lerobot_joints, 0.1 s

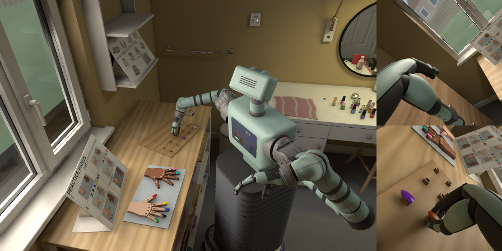R joints -43 52 34 95 126 -70 -54, 186 -566 815, 3 2 -100, 87 50 3, 10, tips 13 27 105, 17 50 105, 4 51 106. L joints -3 83 61 123 131 -89 36, 355 362 1250, 38 -18 -91, -82 38 -42, 81, tips 13 10 103, 18 -89 104, 3 -90 105. Torso joints 254. Base. Camera 783 802 1930, -37 -73 -58, -88 47 -3
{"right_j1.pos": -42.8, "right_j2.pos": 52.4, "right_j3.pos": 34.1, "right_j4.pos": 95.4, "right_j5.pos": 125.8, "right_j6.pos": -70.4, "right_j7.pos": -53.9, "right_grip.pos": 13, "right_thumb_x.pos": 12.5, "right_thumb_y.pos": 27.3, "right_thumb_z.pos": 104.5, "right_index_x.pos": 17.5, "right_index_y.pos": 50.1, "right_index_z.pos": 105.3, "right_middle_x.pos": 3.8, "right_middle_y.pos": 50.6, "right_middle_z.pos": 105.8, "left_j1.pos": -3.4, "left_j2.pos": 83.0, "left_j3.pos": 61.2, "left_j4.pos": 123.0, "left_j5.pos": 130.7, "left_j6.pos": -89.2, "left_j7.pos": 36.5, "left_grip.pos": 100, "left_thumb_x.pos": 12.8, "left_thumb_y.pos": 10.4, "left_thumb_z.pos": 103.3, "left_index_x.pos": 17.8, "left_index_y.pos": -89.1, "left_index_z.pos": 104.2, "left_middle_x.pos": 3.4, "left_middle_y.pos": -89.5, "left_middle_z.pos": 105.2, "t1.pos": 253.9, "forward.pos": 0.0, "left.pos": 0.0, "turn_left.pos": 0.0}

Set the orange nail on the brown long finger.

{"right_j1.pos": -46.0, "right_j2.pos": 53.9, "right_j3.pos": 36.5, "right_j4.pos": 100.4, "right_j5.pos": 126.3, "right_j6.pos": -69.7, "right_j7.pos": -50.3, "right_grip.pos": 0, "right_thumb_x.pos": 12.7, "right_thumb_y.pos": 32.1, "right_thumb_z.pos": 103.3, "right_index_x.pos": 18.0, "right_index_y.pos": 46.5, "right_index_z.pos": 104.1, "right_middle_x.pos": 3.8, "right_middle_y.pos": 48.7, "right_middle_z.pos": 105.1, "left_j1.pos": -3.4, "left_j2.pos": 82.9, "left_j3.pos": 61.2, "left_j4.pos": 123.0, "left_j5.pos": 130.7, "left_j6.pos": -89.2, "left_j7.pos": 36.4, "left_grip.pos": 100, "left_thumb_x.pos": 12.7, "left_thumb_y.pos": 10.3, "left_thumb_z.pos": 103.3, "left_index_x.pos": 17.8, "left_index_y.pos": -89.1, "left_index_z.pos": 104.3, "left_middle_x.pos": 3.4, "left_middle_y.pos": -89.5, "left_middle_z.pos": 105.2, "t1.pos": 254.0, "forward.pos": 0.0, "left.pos": 0.0, "turn_left.pos": 0.0}
